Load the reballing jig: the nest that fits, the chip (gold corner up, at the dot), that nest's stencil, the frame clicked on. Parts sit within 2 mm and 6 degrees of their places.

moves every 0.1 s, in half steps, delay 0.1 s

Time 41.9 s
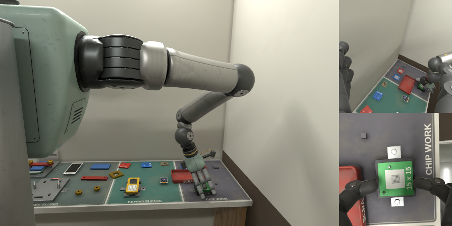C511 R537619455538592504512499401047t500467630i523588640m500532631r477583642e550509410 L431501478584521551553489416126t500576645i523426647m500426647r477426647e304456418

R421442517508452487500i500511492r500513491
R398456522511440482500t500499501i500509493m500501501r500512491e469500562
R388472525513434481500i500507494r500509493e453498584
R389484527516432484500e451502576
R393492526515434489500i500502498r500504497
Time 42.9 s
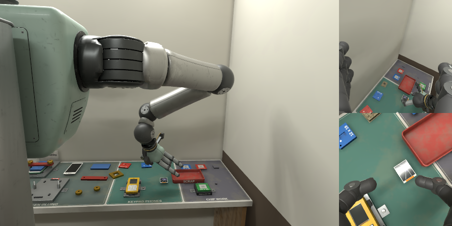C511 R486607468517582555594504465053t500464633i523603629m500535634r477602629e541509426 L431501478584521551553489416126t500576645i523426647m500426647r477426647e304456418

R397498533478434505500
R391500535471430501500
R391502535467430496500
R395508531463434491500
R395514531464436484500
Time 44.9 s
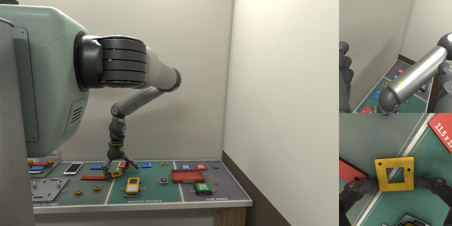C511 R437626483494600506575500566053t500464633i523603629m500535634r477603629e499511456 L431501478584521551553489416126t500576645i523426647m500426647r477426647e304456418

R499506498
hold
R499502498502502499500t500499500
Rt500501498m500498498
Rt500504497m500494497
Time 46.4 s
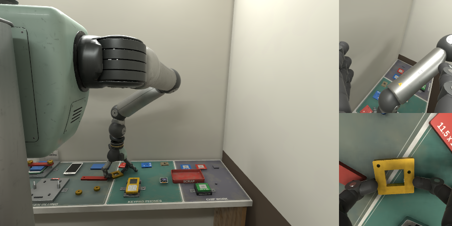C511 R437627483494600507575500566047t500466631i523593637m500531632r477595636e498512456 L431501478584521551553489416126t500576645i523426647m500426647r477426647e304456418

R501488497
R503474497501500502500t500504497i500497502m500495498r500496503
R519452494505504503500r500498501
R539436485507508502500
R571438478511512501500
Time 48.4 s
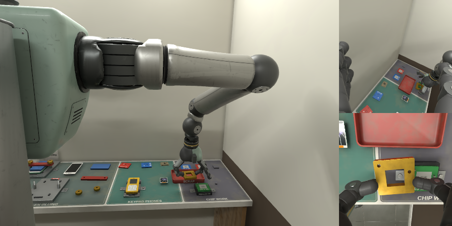C511 R525613457500599516598497518046t500467629i523588641m500531631r477582643e557504391 L431501478584521551553489416126t500576645i523426647m500426647r477426647e304456418

R559522481490512503500
R536522487494508502500
R517518493
R507514496
hold
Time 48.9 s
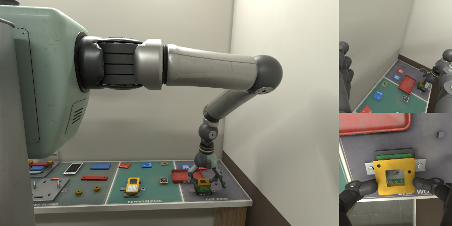C511 R537619453499600510599500510046t500467629i523588641m500531631r477582643e558504387 L431501478584521551553489416126t500576645i523426647m500426647r477426647e304456418

R499500498
R497498499500500500500
hold
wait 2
R496496499501500497500
R494498500503502495500
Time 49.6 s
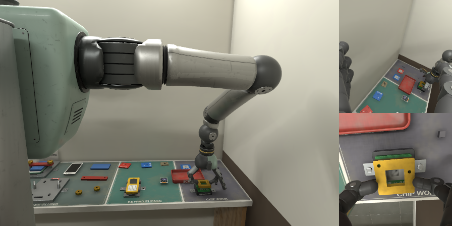C511 R538620453499600509599500510046t500467629i523588641m500531631r477582643e558504388 L431501478584521551553489416126t500576645i523426647m500426647r477426647e304456418

R496500499
R497502499501500497500
R499504498
R499506498
R499508498
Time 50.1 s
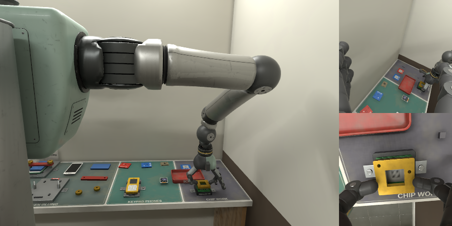C511 R537620453501599511600498509046t500467629i523588641m500531631r477582643e558504389 L431501478584521551553489416126t500576645i523426647m500426647r477426647e304456418

R497506499
R497502499
R499498498
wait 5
R497496499t500502500m500496499
Rt500501500m500499500
R497494499t500500501m500501500
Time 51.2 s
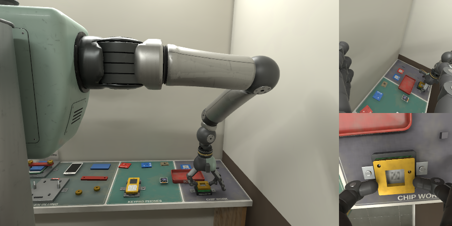C511 R537622453501599511600498509046t500467629i523588641m500531631r477582643e557504390 L431501478584521551553489416126t500576645i523426647m500426647r477426647e304456418

R497492499t500499501
R499492498m500502500
R499492498t500500499i500515488m500499500r500520486
R498492501t500504499m500495499
R497494503
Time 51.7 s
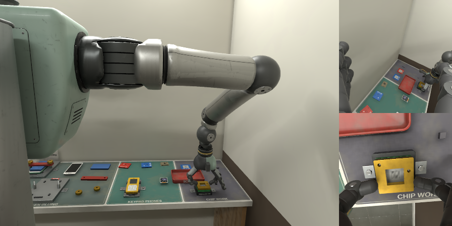C511 R537620453501599511600498509048t500467630i523590639m500532631r477586642e558504389 L431501478584521551553489416126t500576645i523426647m500426647r477426647e304456418

R497496505r500507494
R497498505t500505500m500496500
R497500503t500502500i500499501m500499500r500500499
R497504499i500501500r500500499
R499510498i500500501m500499500r500500499
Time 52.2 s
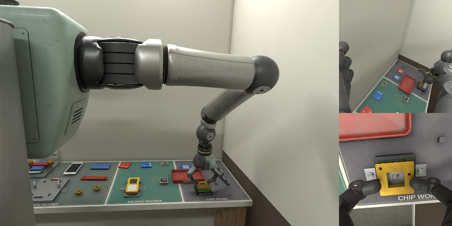C511 R537620455501599511600498509037t500472629i523602629m500526630r477602630e557504390 L431501478584521551553489416126t500576645i523426647m500426647r477426647e304456418

R499514498i500498501r500500501
R499518498t500499500i500499500m500500501r500501500
R499524498i500499500m500499501
Ri500500501m500499501r500498502
R501520497i500500501
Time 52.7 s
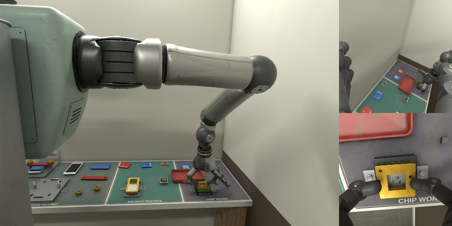C511 R537622455501599511600497509037t500472626i523601630m500527628r477603629e557504392 L431500478584521551553489416126t500576645i523426647m500426647r477426647e304456418

Ri500499501
Ri500497502
hold
hold
R501508497t500501503i500499501m500495502r500499501
R501498497t500502503i500497502r500498502
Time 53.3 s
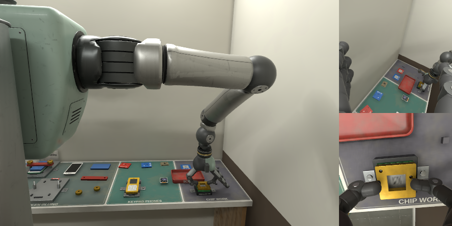C511 R537622455501599511600498509037t500472625i523599632m500527628r477601631e557505392 L431501478584521551553489416126t500576645i523426647m500426647r477426647e304457418

R499494498t500500503i500499501m500498503r500499501
R499492498t500495505i500503498m500506504r500501499
R499492496t500491506i500505497m500511506r500503497
Rt500491505i500505496m500511505
Rt500491504i500502498m500510504r500504497
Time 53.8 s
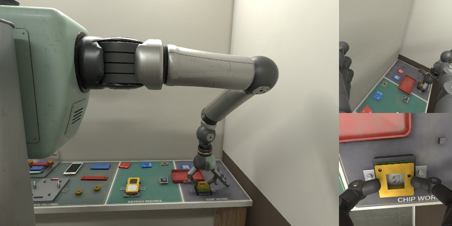C511 R537621455501599511600498509043t500470631i523602630m500530633r477600632e557504391 L431501478584521551553489416126t500576645i523426647m500426647r477426647e304456418

Rt500491503
R497502499t500494502i500502498m500502500
R497502499t500499500m500499499r500501499
R499502498m500498499
R499502496t500504497i500502498m500498498
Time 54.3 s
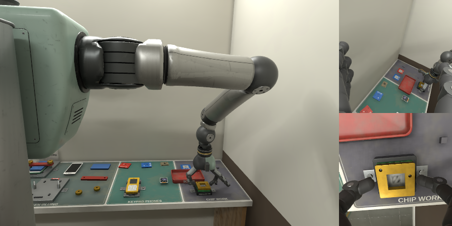C511 R537622455501599511600498509057t500461634i523600631m500536635r477603629e557504391 L431501478584521551553489416126t500576645i523426647m500426647r477426647e304456418

R497502497t500508495i500502498m500495496
Rt500511495m500492496
Rt500510497m500499500
Rt500497503m500498500
Rt500498503i500500499m500494499r500496504
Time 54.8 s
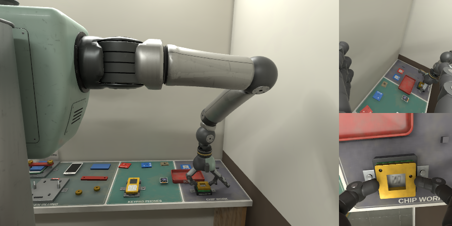C511 R537622455501599511600498509047t500469630i523600632m500534633r477603629e557505392 L431501478584521551553489416126t500576645i523426647m500426647r477426647e304456418

Ri500497503m500492498r500494505
Rt500501500i500495504m500493497r500494505
R497498499t500502499i500496503r500494505
R497496499t500503498i500496503r500494505
Ri500496503r500493505
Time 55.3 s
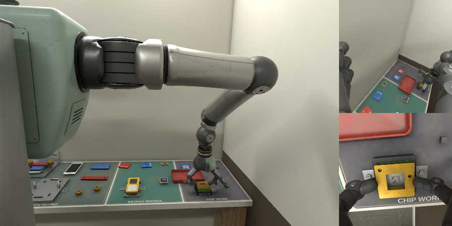C511 R537622455501599511600498509047t500466632i523594636m500531631r477596635e557504391 L431501478584521551553489416126t500576645i523426647m500426647r477426647e304456418

R497498499i500496503r500496503
hold
Ri500499501r500498501
Rr500499500
hold
Rr500498501
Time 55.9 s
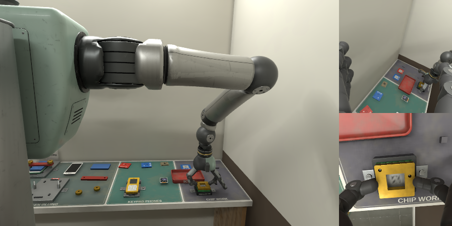C511 R537622455501599511600498509047t500467631i523591639m500531631r477589640e557504391 L431501478584521551553489416126t500576645i523426647m500426647r477426647e304456418

Rm500497499r500497502
Rt500501500m500499500r500499501
Rt500500501m500500501r500501500
Rt500499501m500501501
R497492499t500498502m500501502
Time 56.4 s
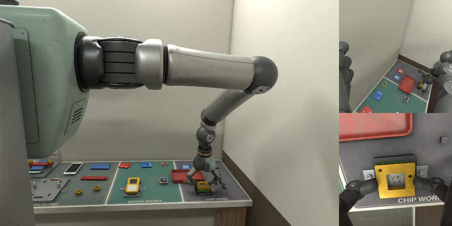C511 R537622455501599511600498509047t500467631i523590639m500532632r477589640e557504391 L431501478584521551553489416126t500576645i523426647m500426647r477426647e304456418

R497470497501500497500r500501499
R496442493505500494500i500504497m500501502r500504497
R488414483519498486500t500495505i500506496m500505506r500507494
R480402471530496476500t500491509i500508493m500509510r500509494
R476412464538494469500t500489511i500506495m500511511
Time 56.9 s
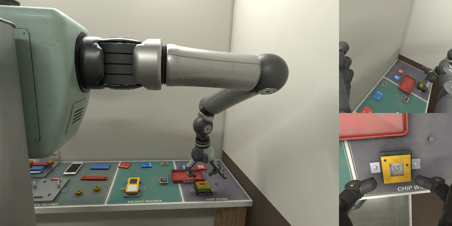C511 R535608453509598520599489510055t500463635i523593637m500536637r477591639e559504382 L431501479584521550553489416126t500576645i523426647m500426647r477426647e304456418

R475432466540492468500t500489508i500507494m500510508
R477456474531492473500i500506495r500507494
R484474482520494483500i500505496r500506495
R493488490510498491500
hold
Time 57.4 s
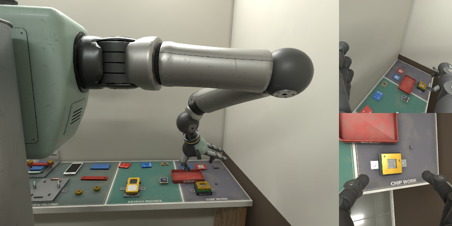C511 R530594447527585546593465509080t500450645i523602630m500548647r477601631e558503360 L431501478584521551553489416126t500576645i523426647m500426647r477426647e304456418

R497498499r500501499
hold
hold
hold
hold
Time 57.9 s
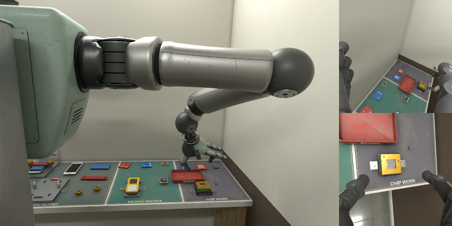C511 R530594447528584546593464509079t500451645i523603629m500548647r477602629e558503360 L431501478584521551553489416126t500576645i523426647m500426647r477426647e304456418

hold
hold
hold
hold
hold
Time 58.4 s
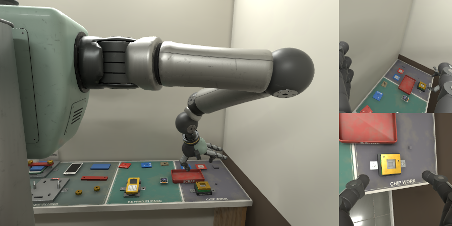C511 R530594447528584546593464509079t500451645i523603629m500548647r477602629e558503360 L431501478584521551553489416126t500576645i523426647m500426647r477426647e304456418

done
